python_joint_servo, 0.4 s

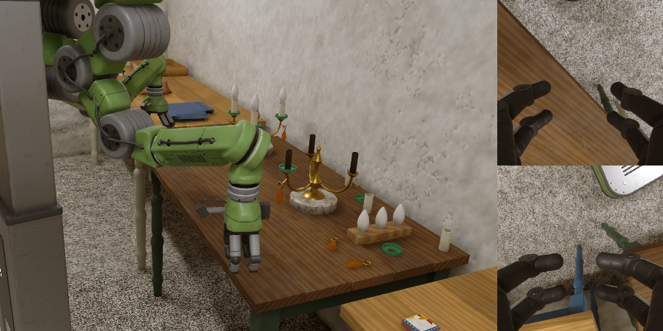R joints 70 -58 89 73 133 131 0, 177 -458 191, 0 0 -100, 47 88 0, 30, tips 18 -23 130, 18 23 130, -18 23 130, -18 -23 130. L joints 30 -11 58 63 57 -144 -30, 441 409 186, 0 -1 -100, -55 83 0, 63, tips 19 40 147, 18 -39 146, -18 -40 147, -18 40 146. Torso joints 790. Base. Camera -358 -1142 722, 58 73 -34, 79 -61 5
right.servo_j([1.227, -1.015, 1.557, 1.272, 2.315, 2.284, 0.001])
right.gripper.move(0.030)
right.move_thumb(0.018, -0.023, 0.130)
right.move_index(0.018, 0.023, 0.130)
right.move_middle(-0.018, 0.023, 0.130)
right.move_ring(-0.018, -0.023, 0.130)
left.servo_j([0.528, -0.184, 1.021, 1.094, 0.995, -2.512, -0.518])
left.gripper.move(0.063)
left.move_thumb(0.019, 0.040, 0.147)
left.move_index(0.018, -0.039, 0.146)
left.move_middle(-0.018, -0.040, 0.147)
left.move_ring(-0.018, 0.040, 0.146)
torso.move(0.790)
base.move(0.000, 0.000, 0.000)

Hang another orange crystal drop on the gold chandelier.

right.servo_j([1.240, -1.005, 1.557, 1.259, 2.319, 2.283, -0.011])
right.move_thumb(0.018, -0.022, 0.129)
right.move_ring(-0.018, -0.023, 0.131)
left.servo_j([0.524, -0.202, 1.036, 1.106, 0.999, -2.519, -0.509])
left.gripper.move(0.064)
left.move_thumb(0.019, 0.039, 0.146)
left.move_index(0.018, -0.040, 0.146)
left.move_ring(-0.018, 0.039, 0.147)
base.move(0.029, 0.038, 0.026)
